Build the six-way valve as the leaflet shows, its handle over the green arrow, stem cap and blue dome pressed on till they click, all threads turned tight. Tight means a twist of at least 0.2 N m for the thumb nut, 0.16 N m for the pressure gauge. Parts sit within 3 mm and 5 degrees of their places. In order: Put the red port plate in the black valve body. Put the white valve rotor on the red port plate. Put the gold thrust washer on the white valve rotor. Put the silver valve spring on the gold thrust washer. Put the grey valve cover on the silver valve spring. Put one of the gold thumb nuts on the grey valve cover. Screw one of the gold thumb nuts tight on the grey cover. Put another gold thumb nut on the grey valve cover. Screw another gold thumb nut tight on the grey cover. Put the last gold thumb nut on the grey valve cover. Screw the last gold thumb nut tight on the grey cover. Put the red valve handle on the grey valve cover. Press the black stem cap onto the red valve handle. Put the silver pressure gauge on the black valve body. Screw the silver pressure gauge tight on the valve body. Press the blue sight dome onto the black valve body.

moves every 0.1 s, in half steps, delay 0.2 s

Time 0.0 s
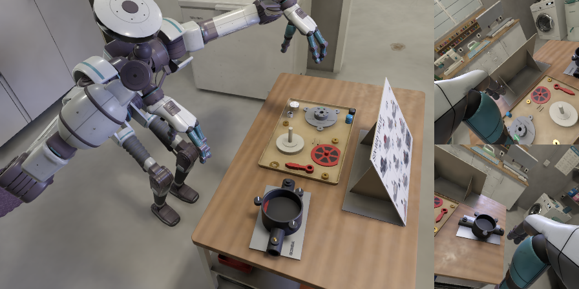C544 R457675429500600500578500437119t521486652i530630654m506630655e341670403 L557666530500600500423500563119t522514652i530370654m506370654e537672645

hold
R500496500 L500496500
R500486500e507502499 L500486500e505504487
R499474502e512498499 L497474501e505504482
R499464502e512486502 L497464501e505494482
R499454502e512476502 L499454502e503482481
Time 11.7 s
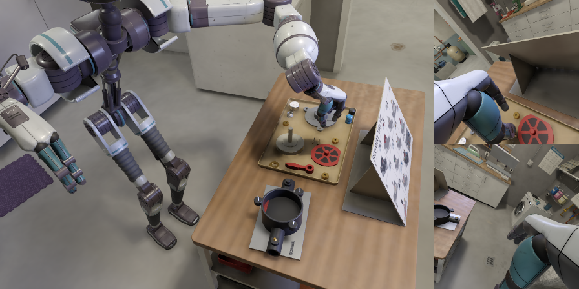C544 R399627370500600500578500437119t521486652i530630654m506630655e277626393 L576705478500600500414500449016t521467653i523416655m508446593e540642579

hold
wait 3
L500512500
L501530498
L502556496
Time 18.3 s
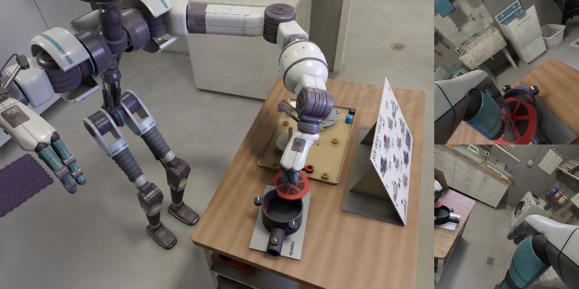C544 R399627370500600500578500437119t521486652i530630654m506630655e277626393 L533711416500600499550500586000t521457653i524427654m509445579e539646551

L476508469500540500500
L484510478502528501500
L492510489e491500470
L497504496501504498500
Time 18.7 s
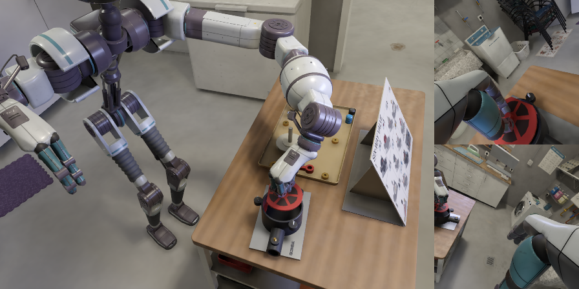C544 R399627370500600500578500437119t521486652i530630654m506630655e277626393 L527712408500600499577501564000t521457653i524427654m509445579e535651533

hold
L499498502500500500500
L500502500
L500508496502502501500
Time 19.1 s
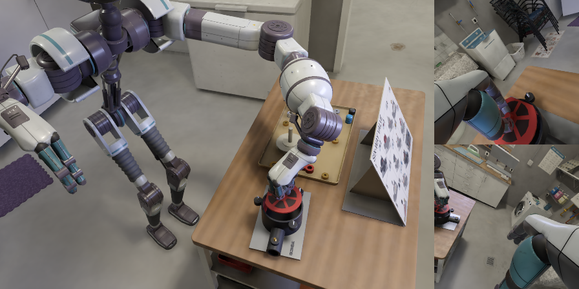C544 R399627370500600500578500437119t521486652i530630654m506630655e277627393 L526713407501600499580500560000t521457653i524427654m509445579e534651530

L498516490504504500500
L498526490504506500500
L499532493504504500500
L499532497
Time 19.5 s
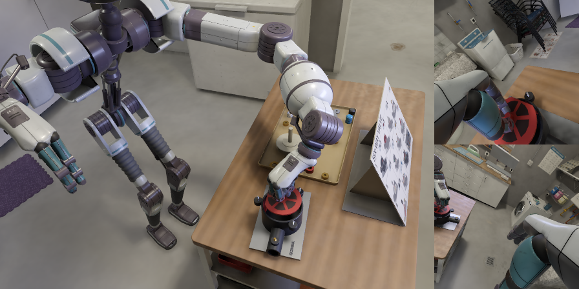C544 R399627370500600500578500437119t521486652i530630654m506630655e277627393 L526715406500600501581499559000t521457653i524427654m509445579e533652527

L500528500
L502534501e496512495
L503540499e494514495
L501542498t502486496i503515495m500499500e494518495
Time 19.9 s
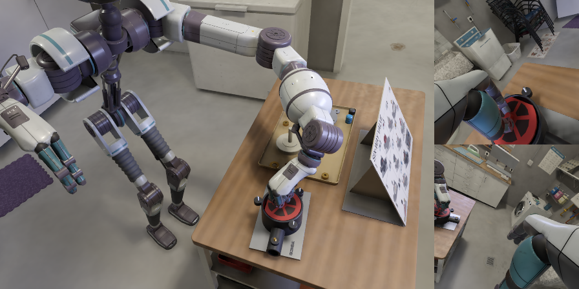C544 R399627370500600500578500437119t521486652i530630654m506630655e277627393 L526722405500600503582499558000t521457653i524427654m509445579e531655524

L498538499e496518495
L500524500
L502512501
hold
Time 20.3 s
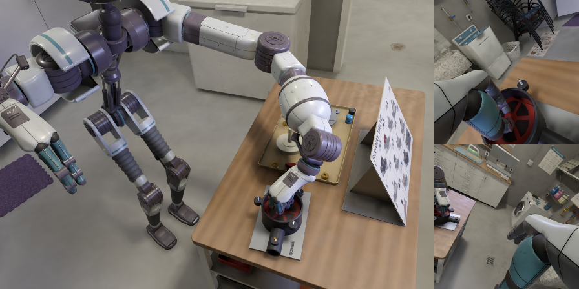C544 R399627370500600500578500437119t521486652i530630654m506630655e277626393 L526729405500600503582499558001t521457653i525427655m509444579e530659523

L500502500
hold
hold
hold
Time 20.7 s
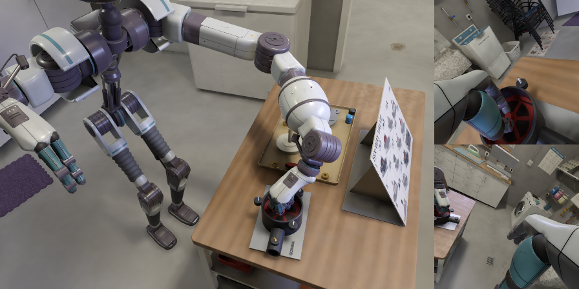C544 R399626370500600500578500437119t521486652i530630654m506630655e277626393 L526731405500600503582499558001t521457653i525427655m509444579e530659523

L500500500500498500500
L500500500500494500500
L502500501500490500500
L501500503501490498500
hold
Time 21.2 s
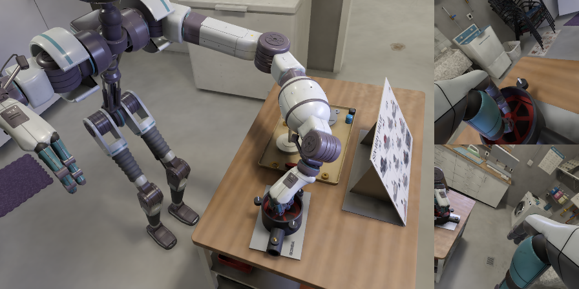C544 R399627370500600500578500437119t521486652i530630654m506630655e277626393 L526731405500600503580499559001t521457653i525427654m509444579e530660524

hold
hold
Lt501493498i500507498
L500498500t500499500i500500501
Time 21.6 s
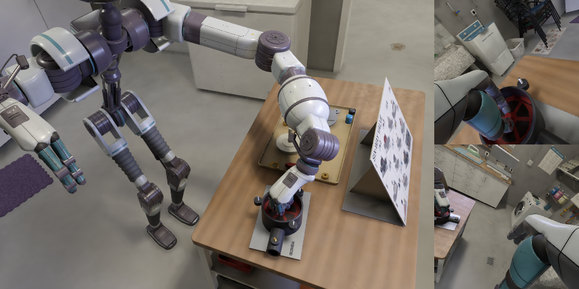C544 R399627370500600500578500437119t521486652i530630654m506630655e277626393 L526731406500600503578498563001t521457653i525427654m509444579e531659526

Lt500501500i500499500
hold
L500498500t500501499i500499499
L501494498
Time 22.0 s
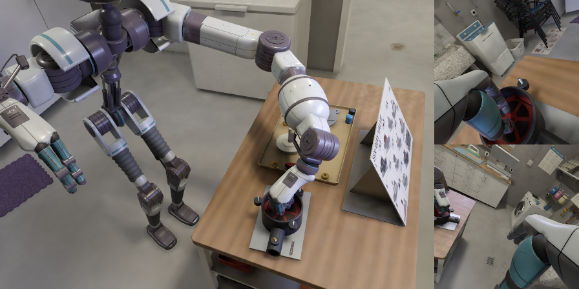C544 R399627370500600500578500437119t521486652i530630654m506630655e277626393 L526731406500600503578498563004t521459653i525425655m509444579e531659526

L501484498t501505500i500495500m500500501
L500470500t501508500i499492500m500501506
L501452507500498500500i498493500m500502509
L503442515500494500500t500504500m500502509e516470526
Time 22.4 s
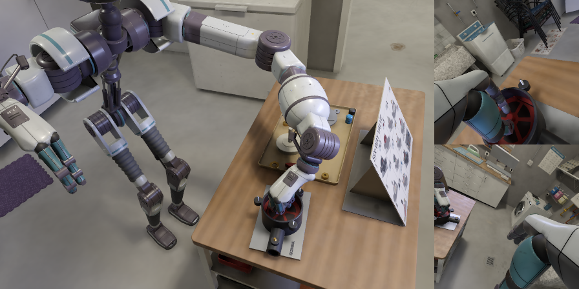C544 R399627370500600500578500437119t521486652i530630654m506630655e277626393 L526729405500600503578498563006t521460653i525424654m509444579e531659525

L509452539500486500500m500500507e525468556
L513470561499478502500m500499505e532474586
L521482585499468502500m500500503
L524486601498462499500m500500502
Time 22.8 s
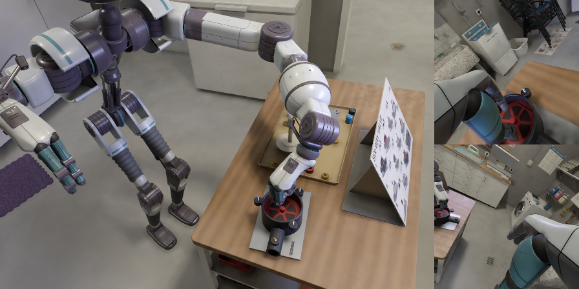C544 R399627370500600500578500437119t521486652i530630654m506630655e277626393 L527719411501600503573498568016t521467653i523417655m509446590e534653531

L524488610498460499500
L524488610499458502500e514476642
L524490610499458502500e506472636
L525488608500460500500e498470634
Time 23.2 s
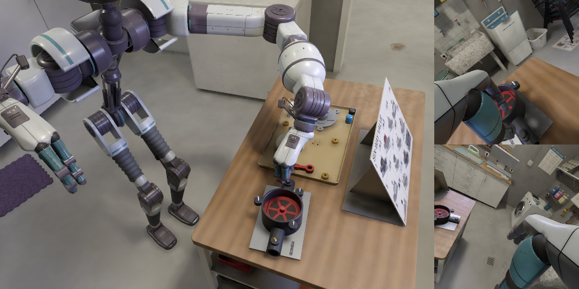C544 R399627370500600500578500437119t521486652i530630654m506630655e277627393 L532716431501600502553498585016t521467653i523417655m509446592e540649558

L522492609500460500500e490478628
L525488608499458502500e482478630
L526490610499458502500e474482627
L524490610500460500500e469482619
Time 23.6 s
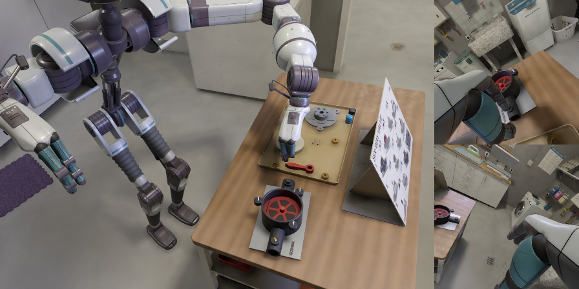C544 R399627370500600500578500437119t521486652i530630654m506630655e277626393 L537713453500600501525499597016t521467653i523417655m509446593e539644585

L525490608500460500500e463486614
L524488605500460500500e458486611
L522490597500462500500e457488599
L519492584500468500500e460492581
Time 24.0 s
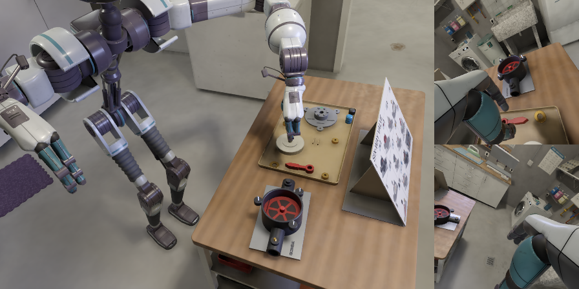C544 R399627370500600500578500437119t521486652i530630654m506630655e277626393 L541712473500600500499500600016t521467653i523417655m509446593e533640611

L515494562500476500500e469492560
L511496540500484500500
L504500518
L502500505
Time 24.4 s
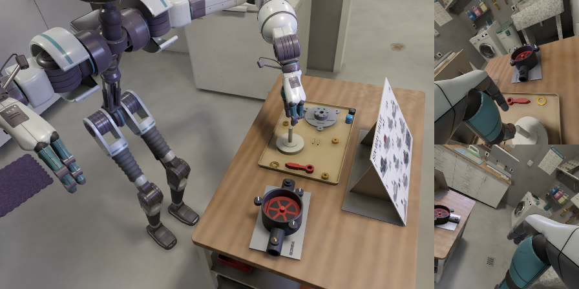C544 R399626371500600500578500437119t521486652i530630654m506630655e277626393 L545709492500600499475501597016t521467653i523417655m509446593e524638628

hold
hold
L500512500
L500526500
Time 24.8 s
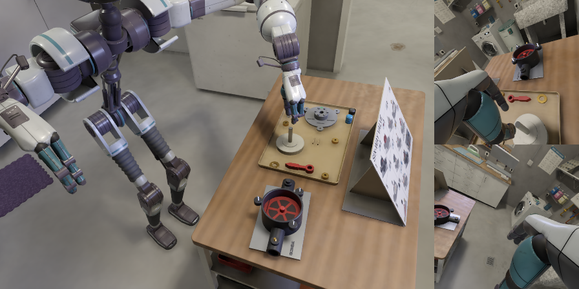C544 R399627370500600500578500437119t521486652i530630654m506630655e277627393 L545709493500600499473500596016t521467653i523417655m509446593e523638630

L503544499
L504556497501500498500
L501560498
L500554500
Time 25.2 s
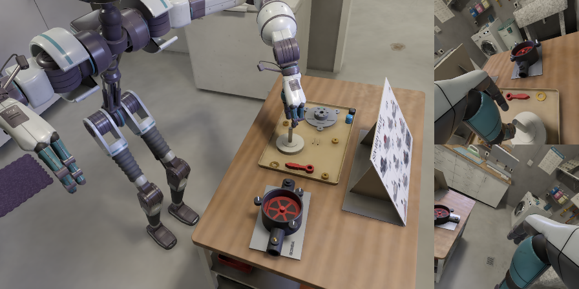C544 R399627370500600500578500437119t521486652i530630654m506630655e277627393 L545714493500600500473500596016t521467653i523417655m509446593e523639630

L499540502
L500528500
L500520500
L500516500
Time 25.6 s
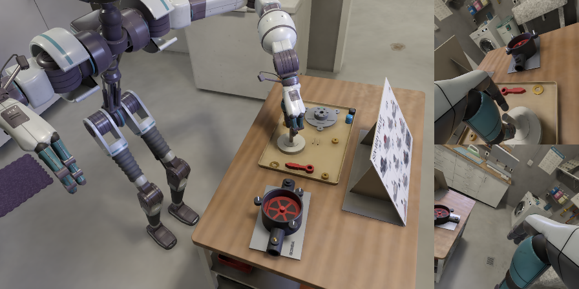C544 R399627370500600500578500437119t521486652i530630654m506630655e277627393 L546725493500600500473500596016t521467653i523417655m509446593e524642628

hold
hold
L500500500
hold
